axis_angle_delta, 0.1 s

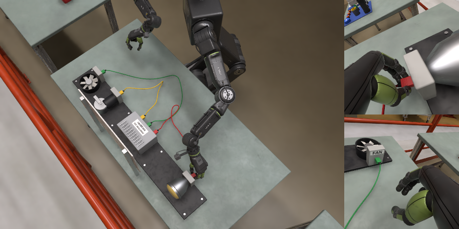R 419 63 175, 16 27 -95, 93 -35 6, 30, tips 15 24 124, 23 69 125, 6 69 125, -10 40 66, -22 39 60. L 206 837 61, 22 14 -96, 54 -84 0, 12, tips 18 -35 124, 24 -63 125, 7 -60 126, -10 -42 57, -21 -41 52. Base. Camera 330 1246 1787, -3 -41 -91, -99 16 -3

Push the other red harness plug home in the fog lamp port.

right position: 0.0 0.0 0.0; thumb: 0.0 0.0 0.0; index: 0.0 0.0 0.0; middle: 0.0 -0.1 0.0; ring: 0.0 0.0 0.0; little: 0.0 0.0 0.0
left position: 0.9 0.4 0.3; rotation: 0.45 -0.60 -0.66 1.0; gripper: 0.0; thumb: 0.2 -3.9 -2.1; index: -0.4 2.2 -0.9; middle: -0.2 2.0 -1.1; ring: -0.1 -0.1 -0.1; little: 0.0 0.0 0.0
